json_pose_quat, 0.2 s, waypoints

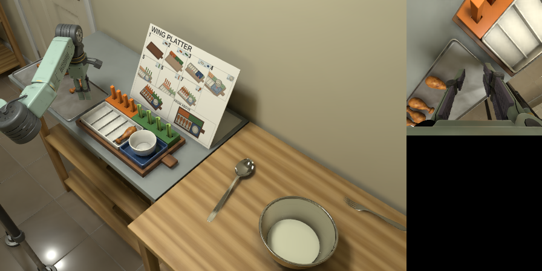R 569 -180 77, 0 0 -100, -75 -66 0, 38. Base. Camera 28 -1244 1035, 51 45 -74, 66 -75 0
{"arm": {"position": [0.569, -0.180, 0.077], "rotation": [0.000, -0.912, 0.410, -0.001], "gripper": 0.038}, "base": [0.000, 0.000, 0.000]}

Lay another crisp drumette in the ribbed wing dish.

{"arm": {"position": [0.578, -0.133, 0.076], "rotation": [0.001, -0.976, 0.216, 0.000]}, "base": [0.000, -0.001, 0.000]}
